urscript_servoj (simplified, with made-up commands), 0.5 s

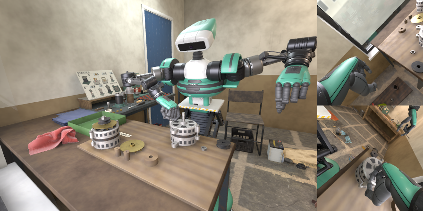R joints 90 43 -86 112 104 -59 -35, 399 -5 98, 0 0 -100, -14 99 0, 1, tips 18 35 106, 18 57 109, 6 45 63, -10 42 56, -22 42 51. L joints 62 116 -47 123 108 -53 0, 400 416 221, 0 1 -100, -98 21 0, 19, tips 15 -23 124, 15 -71 125, 6 -44 74, -10 -40 66, -21 -39 60. Torso joints 228. Base. Camera 1018 361 371, -79 -56 -25, -57 82 -5
right: servoj([1.5658, 0.7575, -1.4983, 1.9607, 1.8067, -1.0327, -0.6026])
right: rq_move(252)
right: set_thumb([0.018, 0.035, 0.106])
right: set_index([0.018, 0.057, 0.109])
right: set_middle([0.006, 0.045, 0.063])
right: set_ring([-0.010, 0.042, 0.056])
right: set_little([-0.022, 0.042, 0.051])
left: servoj([1.0903, 2.0308, -0.8195, 2.1396, 1.8773, -0.9301, 0.0040])
left: rq_move(205)
left: set_thumb([0.015, -0.023, 0.124])
left: set_index([0.015, -0.071, 0.125])
left: set_middle([0.006, -0.044, 0.074])
left: set_ring([-0.010, -0.040, 0.066])
left: set_little([-0.021, -0.039, 0.060])
set_torso([0.228])
set_base([0.000, 0.000, 0.0000])

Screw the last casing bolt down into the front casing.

right: servoj([1.6207, 0.8322, -1.5713, 2.1510, 1.4258, -0.9067, 0.1024])
right: rq_move(254)
right: set_thumb([0.020, 0.053, 0.095])
right: set_index([0.023, 0.039, 0.094])
right: set_ring([-0.010, 0.043, 0.056])
left: servoj([1.0919, 2.0336, -0.8243, 2.1397, 1.8795, -0.9271, -0.0002])
left: rq_move(204)
left: set_ring([-0.010, -0.040, 0.065])
set_base([0.000, 0.000, -0.0002])
